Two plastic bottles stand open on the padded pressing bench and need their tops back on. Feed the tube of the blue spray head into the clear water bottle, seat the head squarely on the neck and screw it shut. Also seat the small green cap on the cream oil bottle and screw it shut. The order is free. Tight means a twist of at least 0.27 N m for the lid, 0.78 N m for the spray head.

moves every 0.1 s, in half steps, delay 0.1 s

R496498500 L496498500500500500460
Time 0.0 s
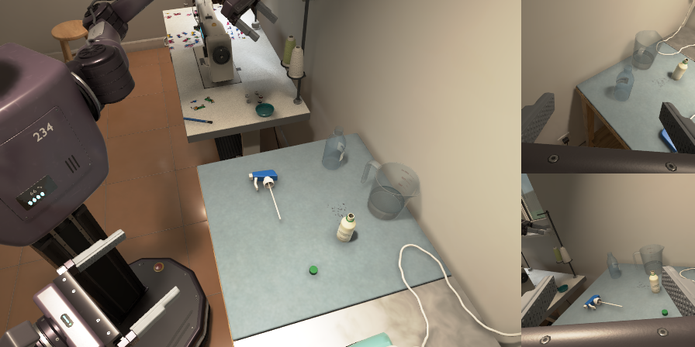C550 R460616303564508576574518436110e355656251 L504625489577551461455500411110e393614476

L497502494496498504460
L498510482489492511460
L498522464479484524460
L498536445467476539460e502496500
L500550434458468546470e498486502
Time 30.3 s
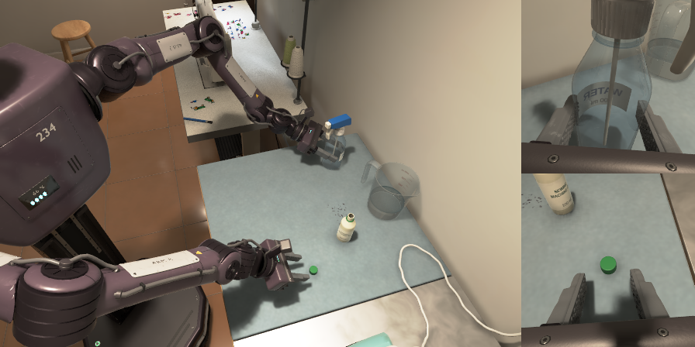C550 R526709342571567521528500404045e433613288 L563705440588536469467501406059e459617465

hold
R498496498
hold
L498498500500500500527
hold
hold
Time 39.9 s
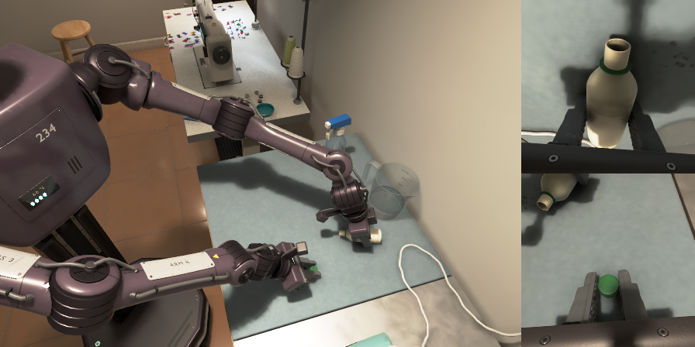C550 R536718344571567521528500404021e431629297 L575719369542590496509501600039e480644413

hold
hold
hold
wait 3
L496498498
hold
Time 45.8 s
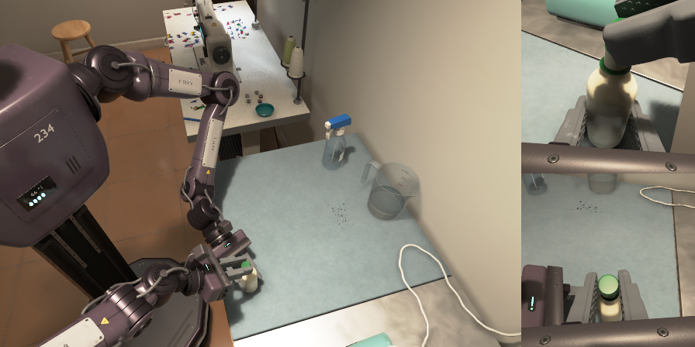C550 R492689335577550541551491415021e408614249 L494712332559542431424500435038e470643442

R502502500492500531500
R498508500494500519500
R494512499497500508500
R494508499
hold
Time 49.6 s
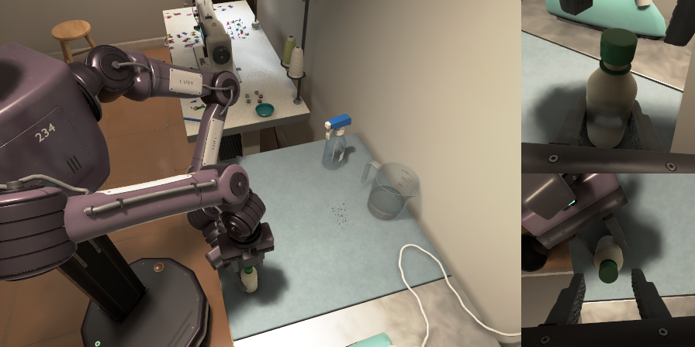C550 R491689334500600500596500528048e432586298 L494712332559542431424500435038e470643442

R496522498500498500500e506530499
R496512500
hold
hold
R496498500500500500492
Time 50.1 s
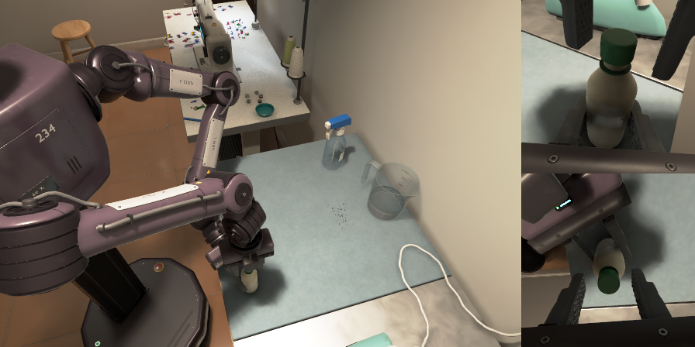C550 R491694334500600500596500529048e434591297 L494712332559542431424500435038e470643442

hold
hold
hold
hold
R496498500500500498492
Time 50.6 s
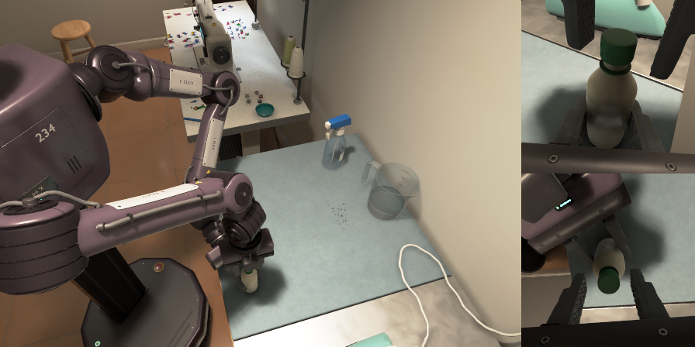C550 R491694334500600500596500529040e434591297 L494712332559542431424500435038e470643442

hold
R498498500500500500492
hold
R496500500500500500492
hold
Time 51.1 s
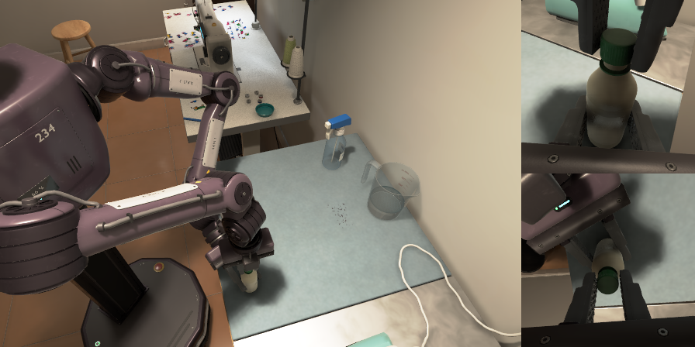C550 R492694334500600500596500529024e434591297 L494712332559542431424500435038e470643442

hold
hold
R496498498500500500492
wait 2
R496502500500512500500e504516502
R498506500500530500500e506530501
R498506498500558500500
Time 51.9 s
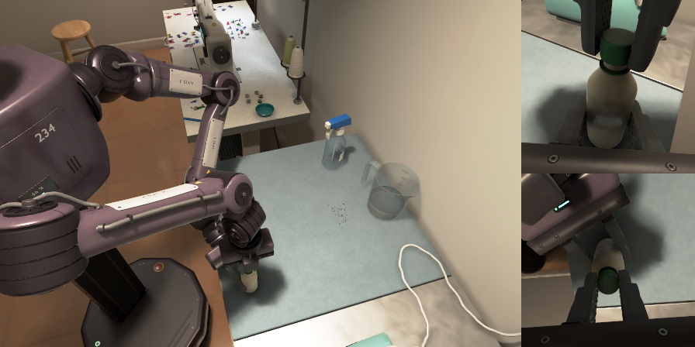C550 R492694334500600500597500525021e434592296 L494712332559542431424500435038e470643442

R496504498500586500500
R496504498500600500500
R496504498500602500500
R496504498500602500500
R496504500500602500500
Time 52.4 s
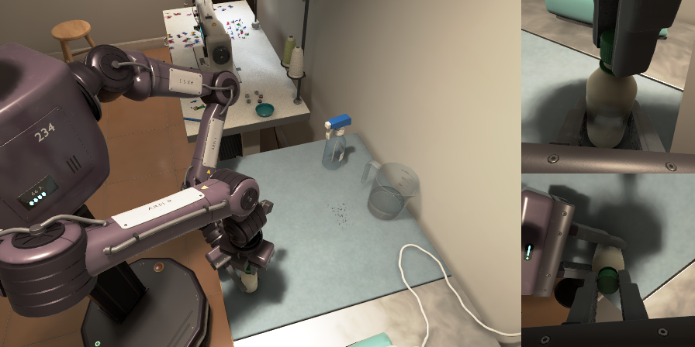C550 R492694334500600500587500450021e434600293 L494712332558543431424499435038e470642442

R496504498498602500500e501518506
R496504498500604500500e503504510
R496504498500604500500e501502508 Le504498496
R496504498500602500500e499504508
R496504500500602500500e499508506
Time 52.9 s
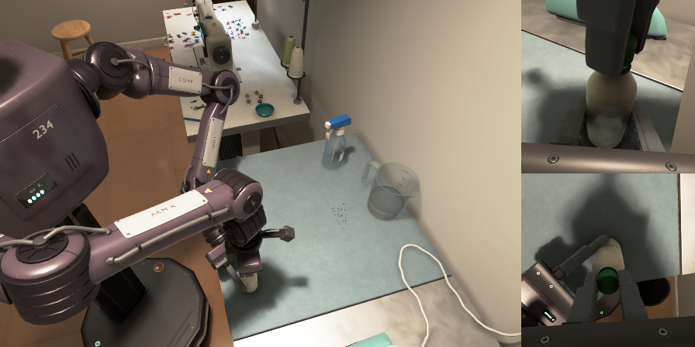C550 R492694334500600500508500400021e434602293 L494712332558543431424499435038e470642441

R498504498500602500500e501502508
R496504500500602500500e503506510
R498504498500602500500e503504510 Le498498496
R496506498500602500500
R496502498500602500500e500510504
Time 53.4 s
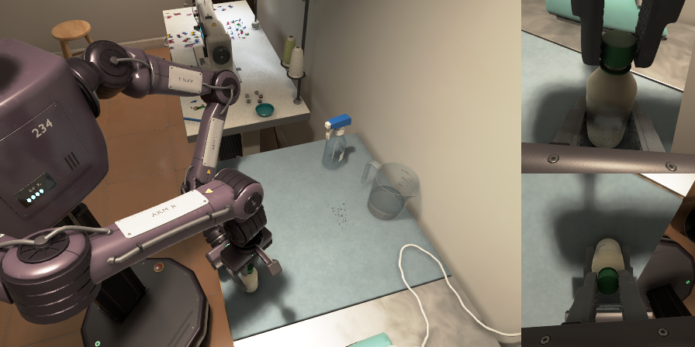C550 R492694334500600500422500437021e434602293 L494712332558542431424499435038e470641441

R498502498500604500500e501498508
R496504498500602500500e499500508
R496502500500602500500e501502506
R496502498500604500500e501502506
R496502498500602500500 Le502500500
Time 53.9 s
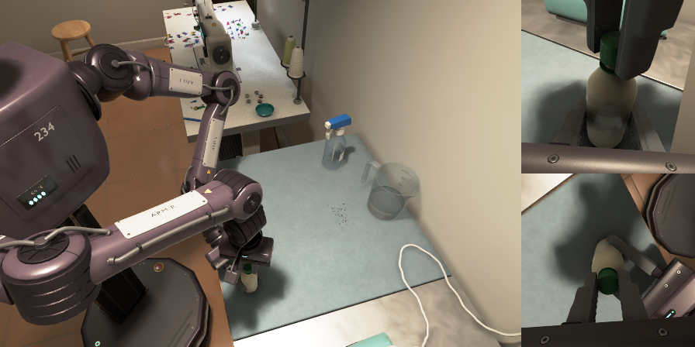C550 R492695334500600500404500529021e434603293 L494712332558542431424500435038e470642442

R496504498500598500500e499506506
R496504498500582500500
R496502498500558500500e499500508
R496502498500532500500
R496502498500512500500
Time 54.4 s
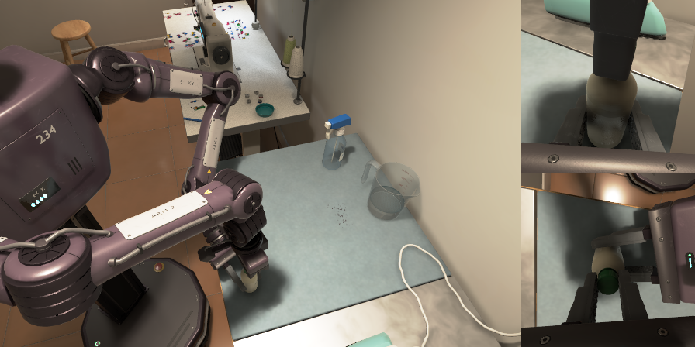C550 R492695334500600500453500588021e434603293 L494712332558542430423500436038e470643442

hold
R496502498500504500500
R496502498500504500527
hold
hold
hold
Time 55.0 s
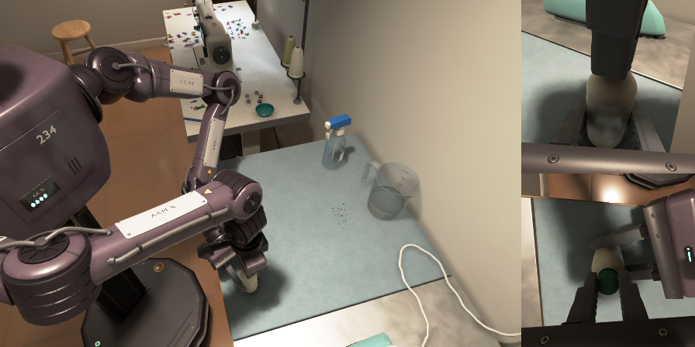C550 R492695334500600500457500590021e434603293 L494712332558542430423500436038e470643442

hold
R498498500
R498496500
R496488500
R496474500e499476506 L498498500
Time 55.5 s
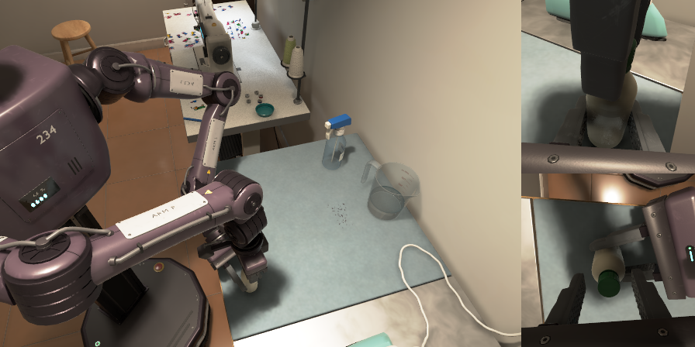C550 R492695334500600500458500591048e434603293 L494712332559542431424500435038e470643442

R496452500e497454508 L502492502
R496430500e493440507 L509482505500498500500
R496420498e491438509 L530476516500496500500
R496422500e488440513 L553472526500494500500
R496440500e490456513 L574476537500492500500
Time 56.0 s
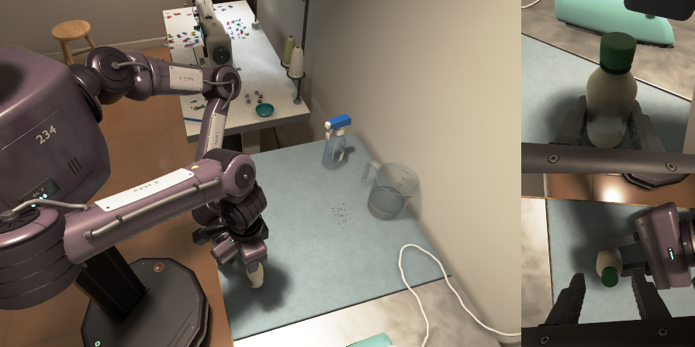C550 R492678334500600500458500591048e433590293 L499708334560542432425500434038e470640444

R498462500e493472511 L592480543500488500500
R498482498 L599484546502488500500
R496494498 L599486546502488500500
L597490547500488500500
L595492547500488500500
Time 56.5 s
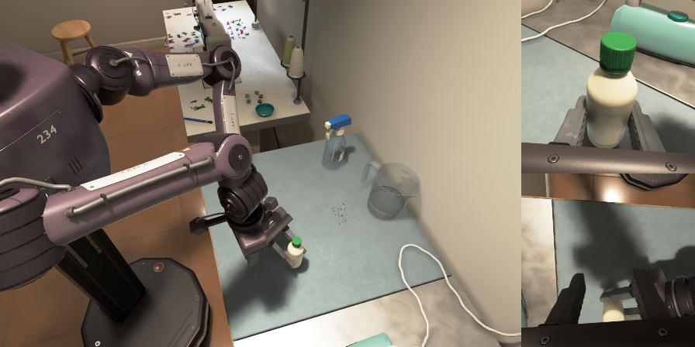C550 R492671334500600500458500591048e431583294 L526704346567543439433500426038e470630450

L597500547500486500500
L597510547500486500500
L597512545500488500500
L596514543500488500500
L590516543500488498500
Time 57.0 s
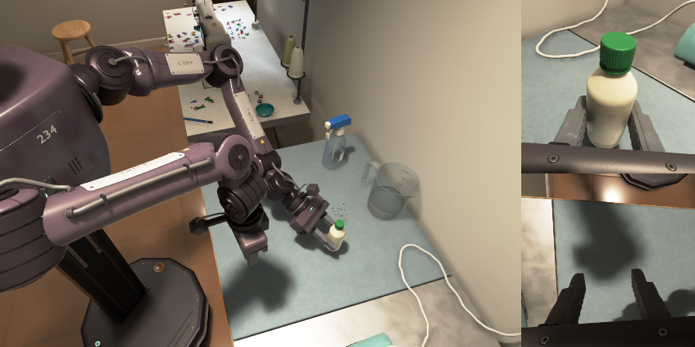C550 R492671334500600500458500591048e431583294 L554706359574543447442499418038e472629449

L580516539500488498500e518514466
L559518531500488500500
L538516520500490500500
L515516510502492500500
L502508502500494498500
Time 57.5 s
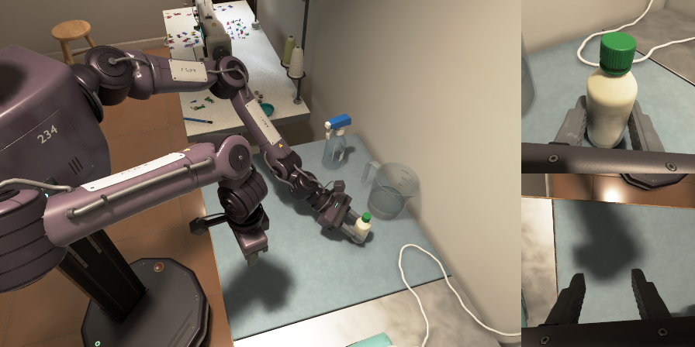C550 R492671334500600500458500591048e431583294 L572712368579542455451499413038e475633442

L498502500
hold
hold
hold
hold
L496502500500500500522
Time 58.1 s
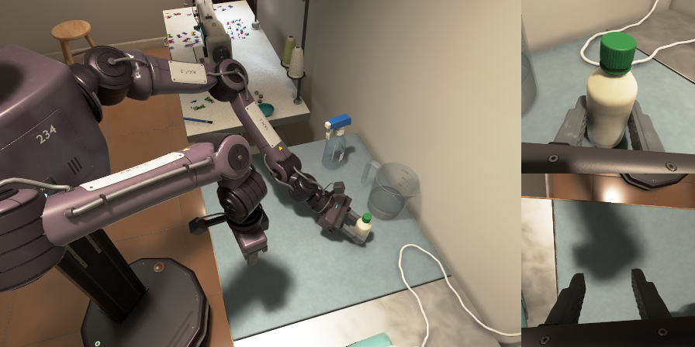C550 R492671334500600500458500591048e431583294 L572712368580542457453499412038e476635441

hold
hold
hold
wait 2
L494494499
L485488504
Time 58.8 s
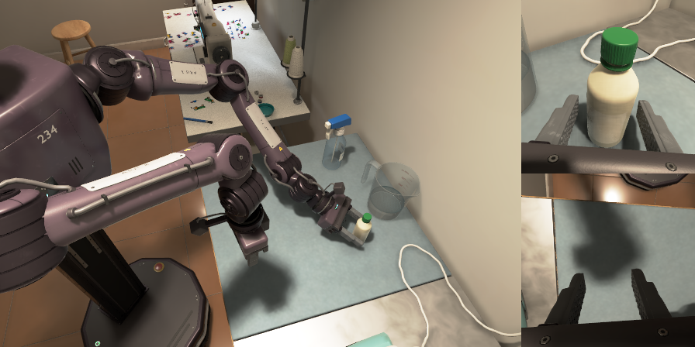C550 R492671334500600500458500591048e431583294 L572713368580542457453499412060e476635441

L474484513
L455476525
L440468529
L434464533
L438466531
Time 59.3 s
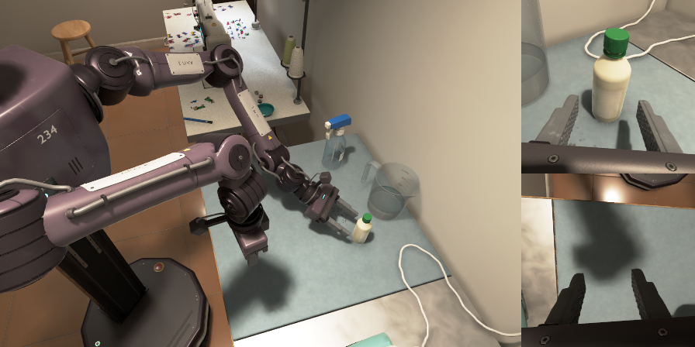C550 R492671334500600500458500591048e431583294 L562707374580542457453499412060e472630449

L453474523
L470484513
L485492504
hold
hold
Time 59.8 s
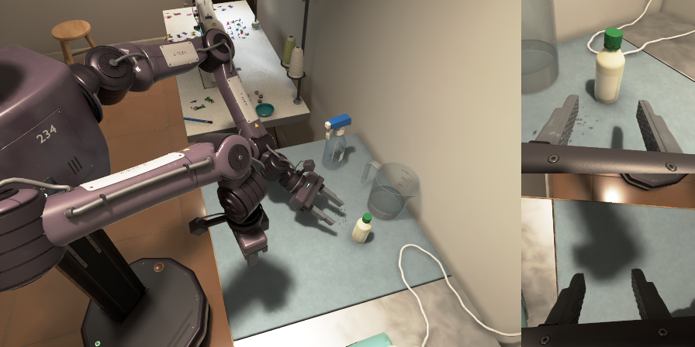C550 R492671334500600500458500591048e431583294 L553702378580542457453499412060e466623458

hold
hold
hold
hold
hold
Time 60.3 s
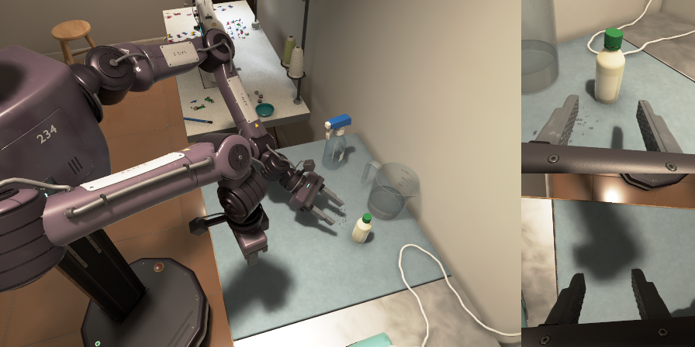C550 R492671334500600500458500591048e431583294 L553702378580542457453499412060e466623458

hold
hold
